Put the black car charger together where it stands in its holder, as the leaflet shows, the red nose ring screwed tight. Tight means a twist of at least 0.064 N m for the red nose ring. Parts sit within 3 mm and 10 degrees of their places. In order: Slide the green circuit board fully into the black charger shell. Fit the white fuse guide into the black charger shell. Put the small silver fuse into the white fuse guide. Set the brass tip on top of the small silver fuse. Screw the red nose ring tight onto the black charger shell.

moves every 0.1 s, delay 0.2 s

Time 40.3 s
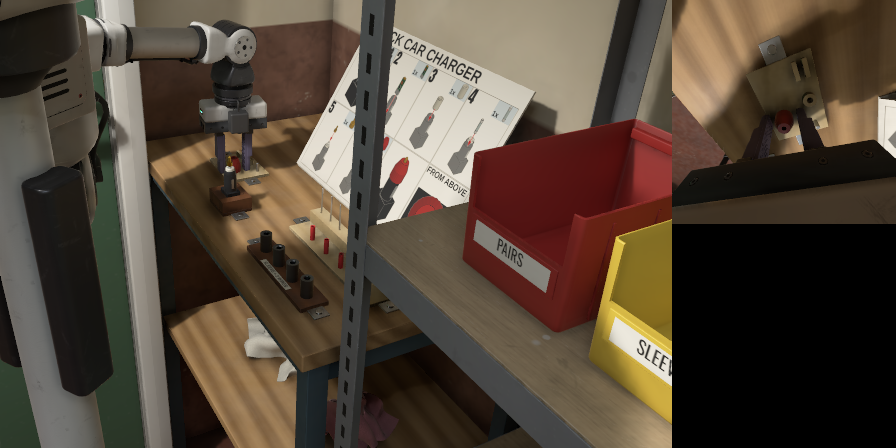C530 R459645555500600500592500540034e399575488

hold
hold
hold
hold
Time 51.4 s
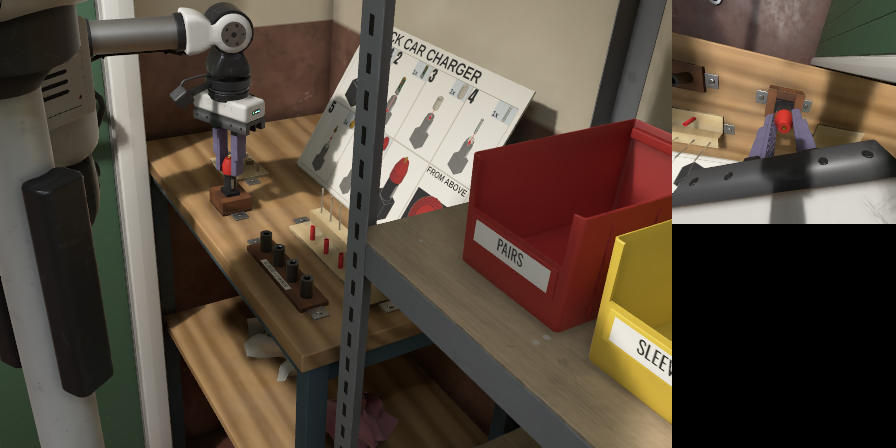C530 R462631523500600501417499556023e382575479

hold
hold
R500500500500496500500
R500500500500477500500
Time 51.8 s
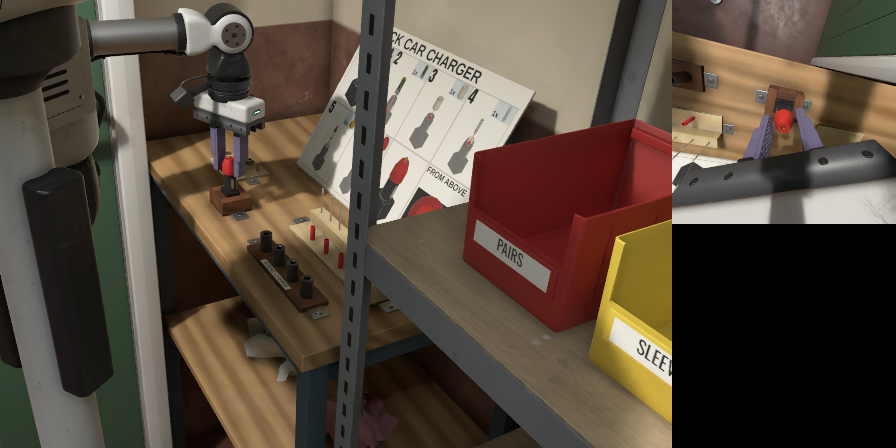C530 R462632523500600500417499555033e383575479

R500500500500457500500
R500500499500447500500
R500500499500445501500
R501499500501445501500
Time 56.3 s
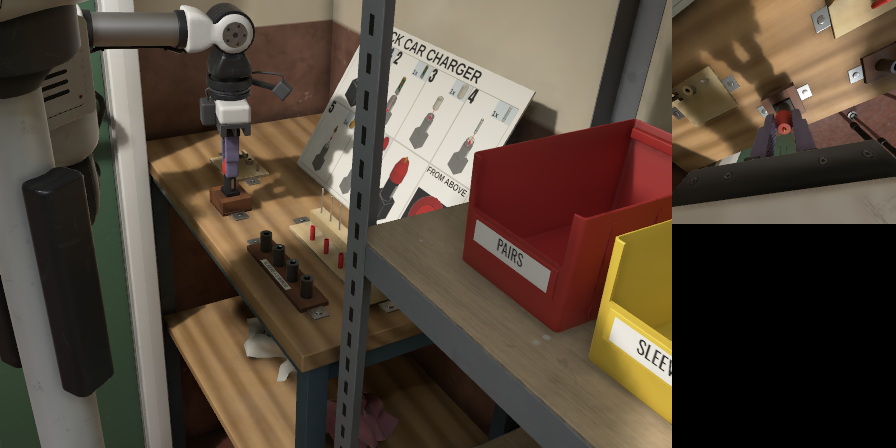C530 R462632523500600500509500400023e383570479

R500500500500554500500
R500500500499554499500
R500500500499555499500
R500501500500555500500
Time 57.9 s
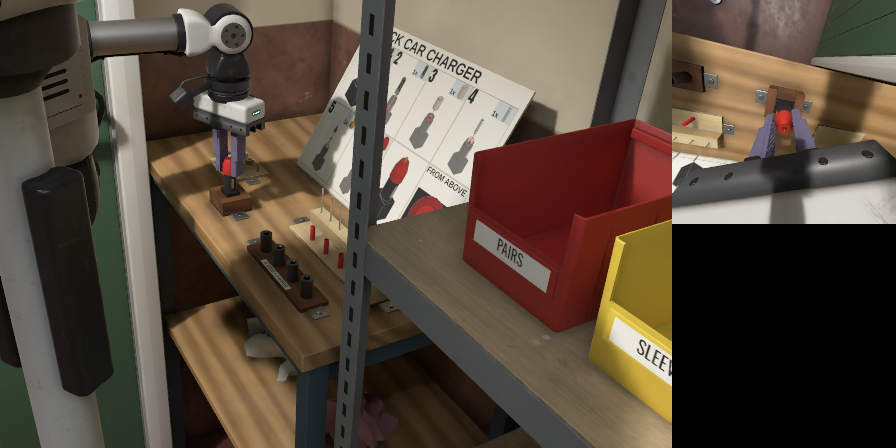C530 R462632523500600501417499556032e382575479

R500500500500496500500
R500500500500477500500
R500500500500456500500
R500500500500447500500
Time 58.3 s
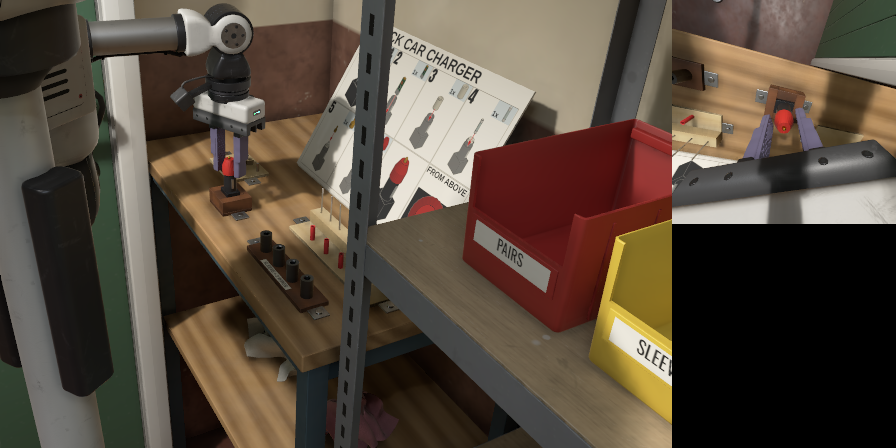C530 R462632523500600500410500543033e382575479

R501500500500446501500
R501500500500445501500
R500500500501445500500e500500500
R500500500501445500500
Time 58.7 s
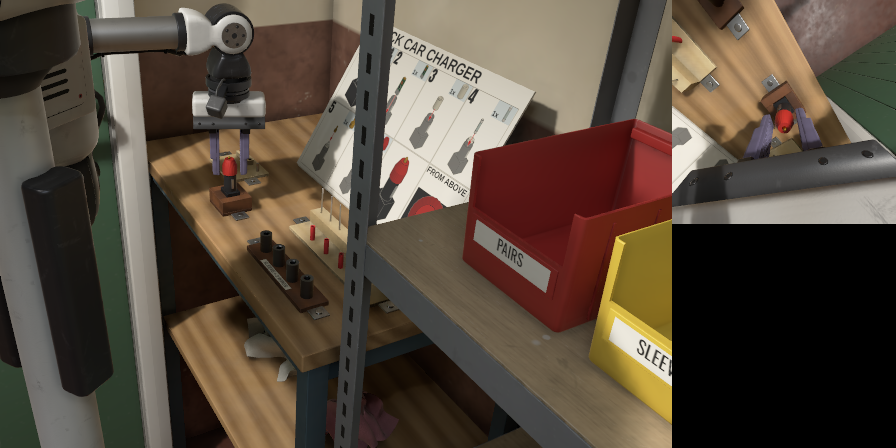C530 R462632523499600500407499463033e383573479

R500500500500445500500
R500500500500446501500
R500500500500446501500
R501500500501445500500
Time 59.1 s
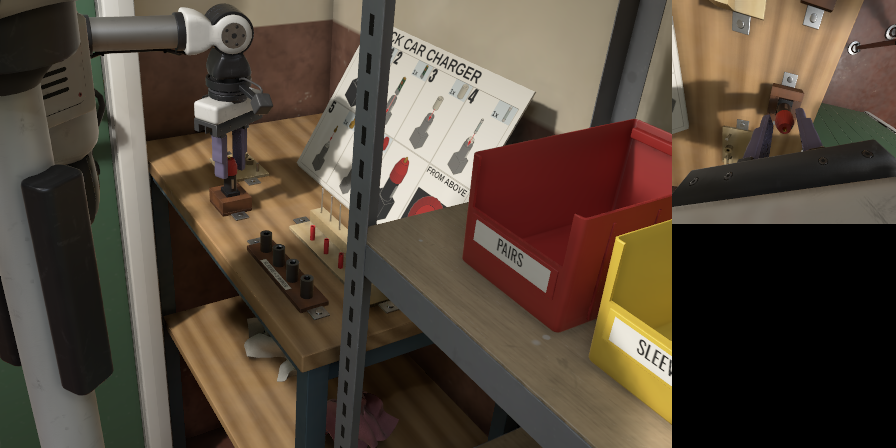C530 R462632523500600500464500407033e383572479

R500500500501445500500
R500500500500445501500
R500500501500445501500
R500500501501446500500
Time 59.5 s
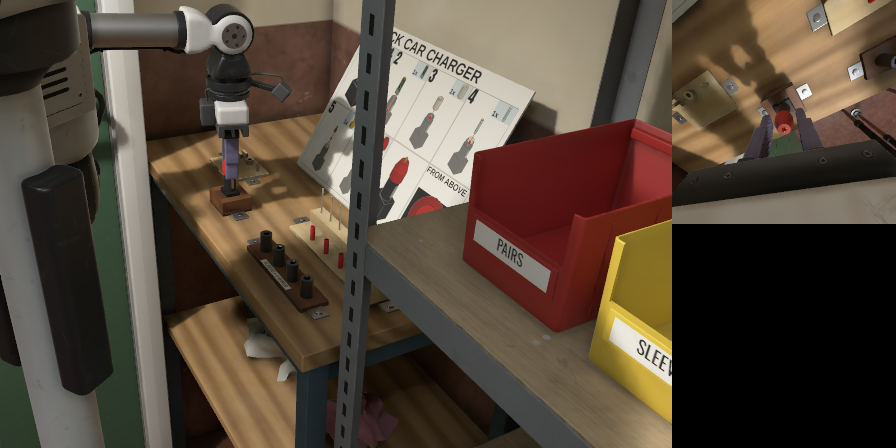C530 R462632523500600500545500411033e383569479

R500500500501446500500
R500500500500445501500e501497500
R500500500500445501500
R500500500501446500500
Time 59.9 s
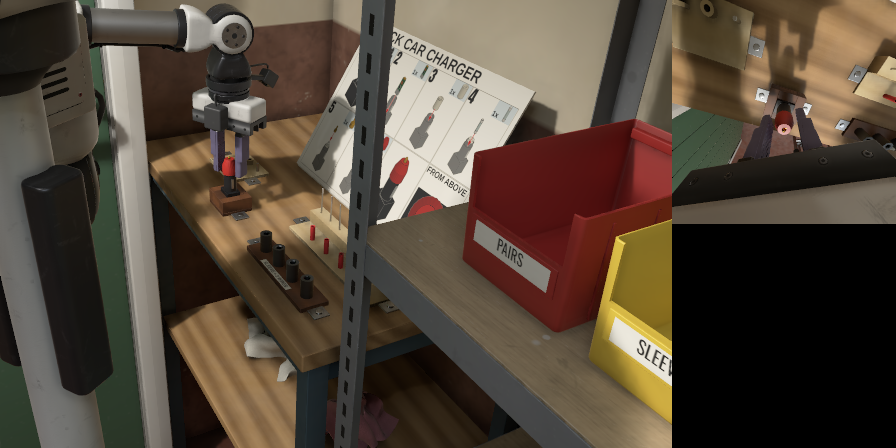C530 R462632523500600500596500473033e383566479

R500499500501446500500
R499500500500445501500
R500500500500449501500
R500500500500468500500
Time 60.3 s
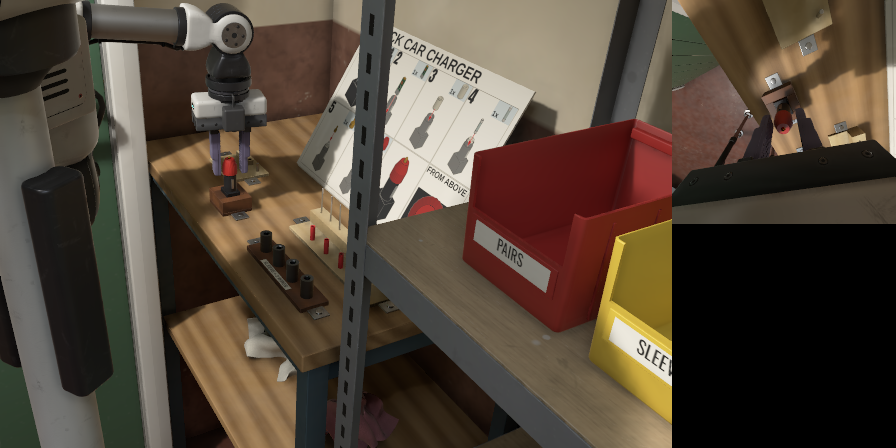C530 R462632523500600500585500553033e384563478

R500500500500489500500
hold
R500500500500500500485
hold
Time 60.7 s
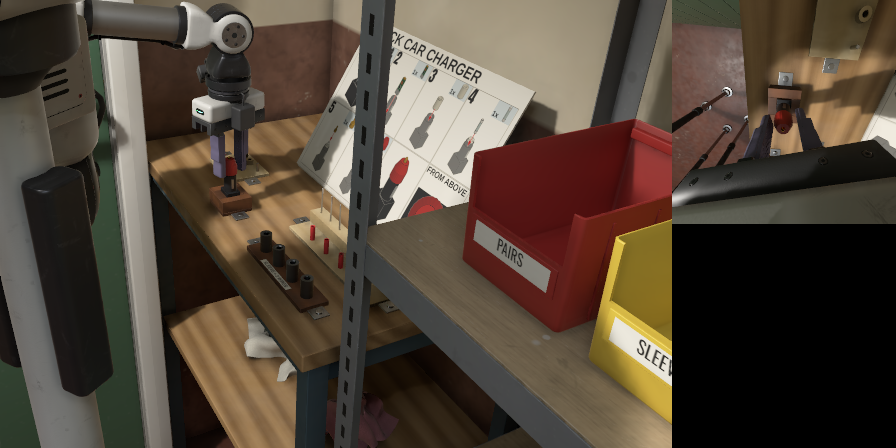C530 R462632523500600500567500574033e384562478

hold
hold
hold
hold
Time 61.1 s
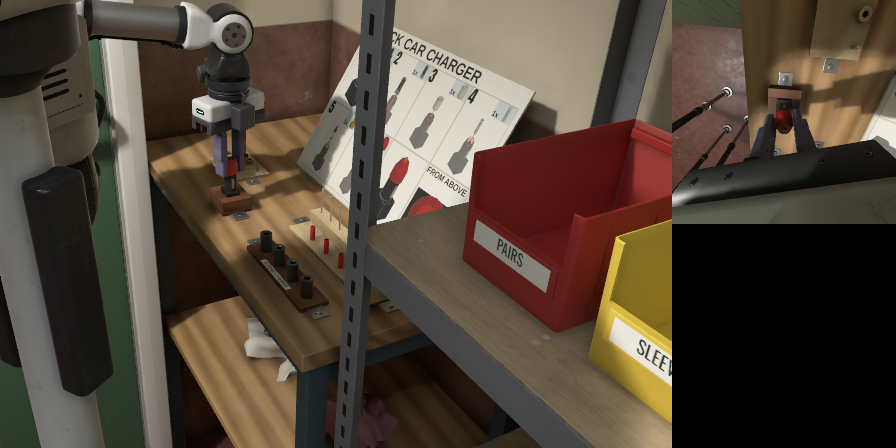C530 R462632523500600500567500575023e384562478

R500500500500504500500
R500500500500523500500
R501500500500544500500
R501500500500553500500
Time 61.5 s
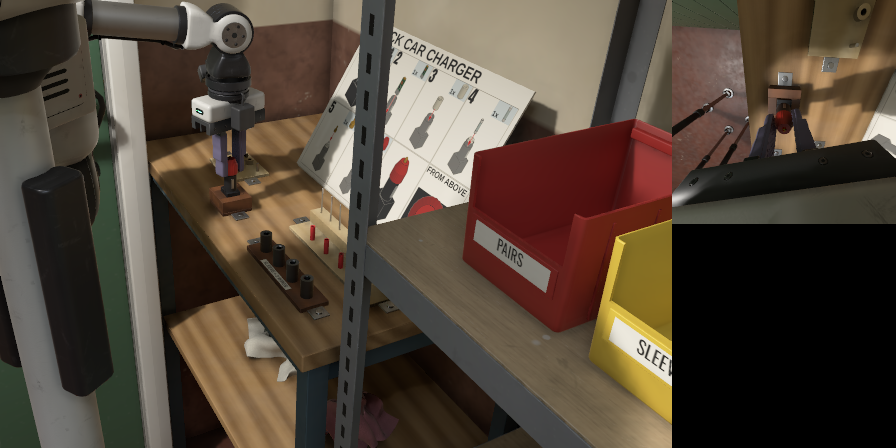C530 R462632523500600500577500564023e384562478

R500500500500554499500
R500500500499555499500e498512501
R500500500499555499500
R501500500500555499500
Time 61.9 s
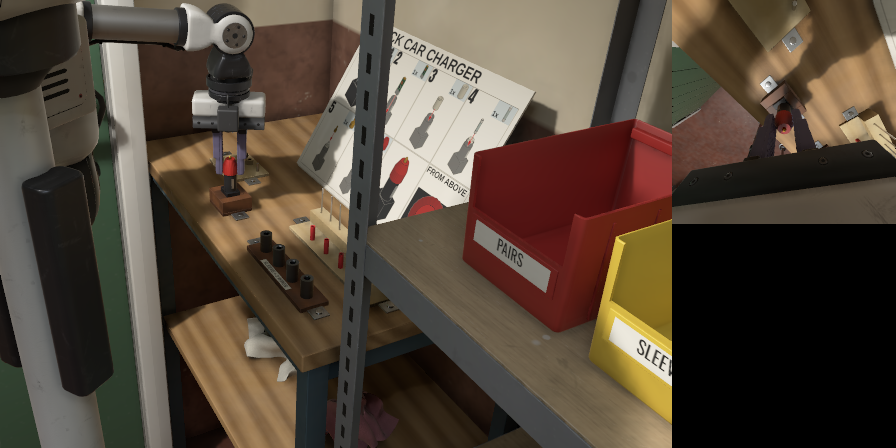C530 R462632523500600500599500487023e383566479

R500500500500555499500
R500500500500554500500
R500500500500554500500
R500500500499555499500
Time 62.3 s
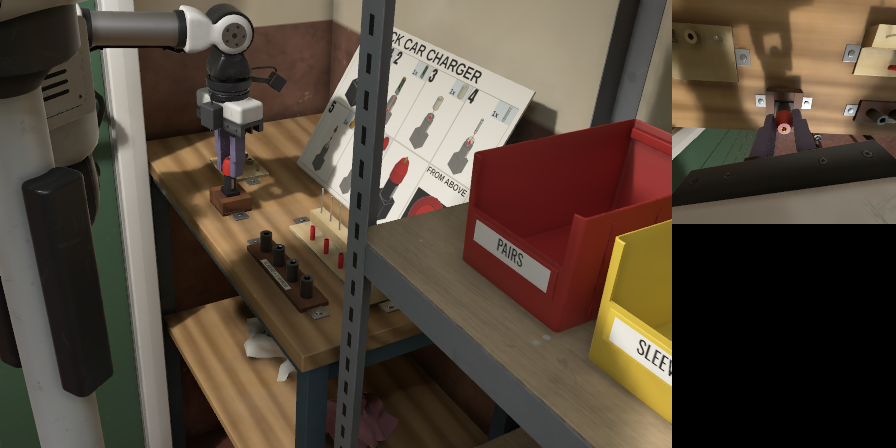C530 R462632523500600500558500418023e383569479

R500500500499555499500
R500500500500555499500
R500500500500555500500
R500500500500554500500
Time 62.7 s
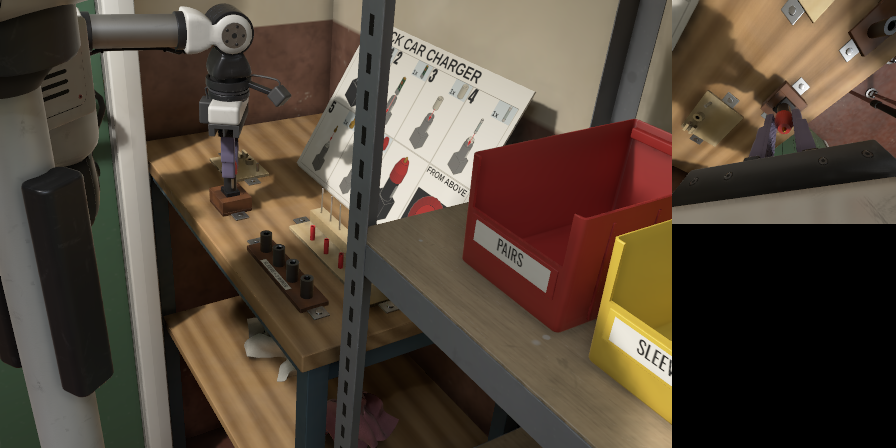C530 R462632523500600500478500402023e383571479

R500501500499554499500
R500501500499555499500
R500500500500555500500
R500500500500555500500
